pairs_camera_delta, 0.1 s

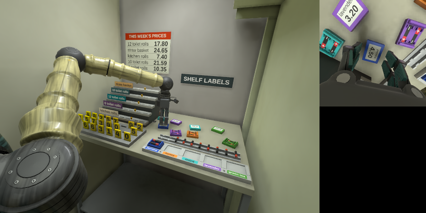R 27 87 923, -4 95 30, -9 29 -95, 66. Camera 1249, 4 -95 -30

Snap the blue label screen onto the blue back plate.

position x=+0 y=+5 z=+1
